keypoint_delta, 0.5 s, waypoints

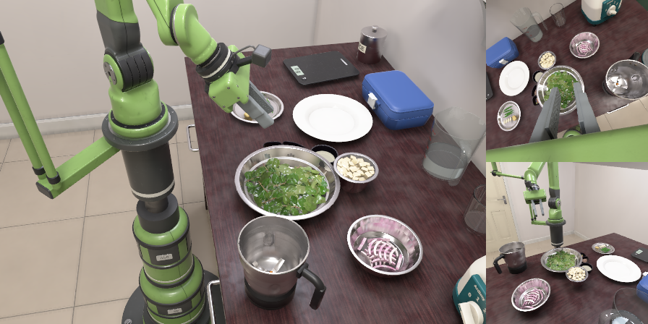R 49 474 626, 62 78 4, -4 8 -100, 24. Camera 771, 0 68 73, 100 0 0

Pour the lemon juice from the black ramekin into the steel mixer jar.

R570553597451530505466523505
